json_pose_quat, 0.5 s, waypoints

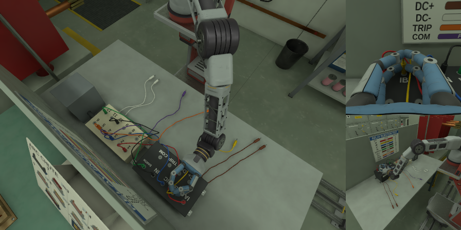R 819 483 152, 100 1 1, 1 -100 1, 0, tips 18 -2 145, 18 7 146, -18 10 145, -18 -10 145. Base. Camera 862 500 830, -36 -28 -89, -64 77 1
{"arm": {"position": [0.819, 0.483, 0.152], "rotation": [0.000, 0.702, 0.005, 0.712], "gripper": 0.000, "thumb": [0.018, -0.002, 0.145], "index": [0.018, 0.007, 0.146], "middle": [-0.018, 0.010, 0.145], "ring": [-0.018, -0.010, 0.145]}, "base": [0.000, 0.000, 0.000]}

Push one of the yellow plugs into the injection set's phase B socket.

{"arm": {"position": [0.818, 0.483, 0.141], "rotation": [0.001, 0.706, 0.006, 0.708], "thumb": [0.018, 0.030, 0.120], "index": [0.018, -0.038, 0.108], "middle": [-0.018, -0.033, 0.113], "ring": [-0.018, 0.032, 0.113]}}
